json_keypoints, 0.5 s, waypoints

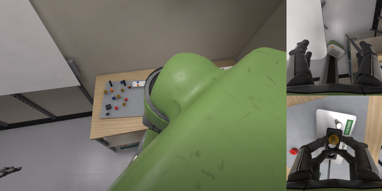R 132 -584 63, 0 1 -100, -47 88 1, 24, tips 18 -21 147, 18 19 147, -18 7 142, -18 -7 142. L 514 322 202, 0 0 -100, 52 -85 0, 126, tips 18 74 147, 18 -74 147, -18 -74 147, -18 74 147. Base. Head -56 55. Camera 72 -61 779, 32 -47 -82, -83 -56 0
{"right": {"points": [132.2, -584.4, 182.6, 142.5, -603.2, 62.5, 121.8, -564.3, 62.7], "thumb": [18.5, -20.8, 146.6], "index": [18.4, 19.3, 146.7], "middle": [-18.4, 6.5, 142.3], "ring": [-18.4, -6.6, 142.3]}, "left": {"points": [514.0, 321.9, 321.7, 552.4, 259.4, 201.9, 476.5, 384.3, 201.5], "thumb": [18.4, 74.0, 146.6], "index": [18.4, -74.1, 146.5], "middle": [-18.4, -74.1, 146.5], "ring": [-18.4, 74.1, 146.5]}, "base": [0.0, 0.0, 0.000], "head": [-0.978, 0.961]}

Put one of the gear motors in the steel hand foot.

{"right": {"points": [145.0, -578.9, 221.8, 158.4, -607.3, 101.6, 132.2, -548.7, 102.0], "thumb": [18.5, -32.2, 146.6], "index": [18.4, 31.7, 146.7], "middle": [-18.4, 26.2, 145.3], "ring": [-18.4, -26.2, 145.4]}, "left": {"points": [514.1, 321.8, 321.7, 552.4, 259.3, 201.8, 476.6, 384.2, 201.5]}, "base": [0.1, 0.0, 0.000]}
